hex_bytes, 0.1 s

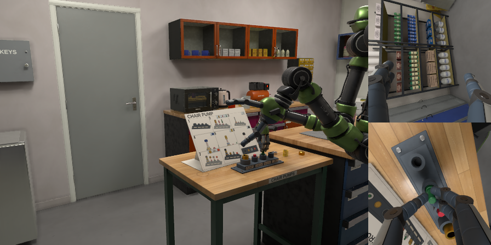R 441 444 1472, 1 100 -7, 19 -7 -98, 0, tips 0 -9 145, 12 10 147, -12 6 147. L 175 170 869, -94 34 0, 34 94 0, 126, tips 0 75 145, 12 -74 147, -12 -74 147. Base. Camera 537, 0 19 98, 100 2 0

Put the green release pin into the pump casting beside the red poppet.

8007FE817800800800FFF800800800800800800800800800800800800800800800000800800800800800800800800800800800800
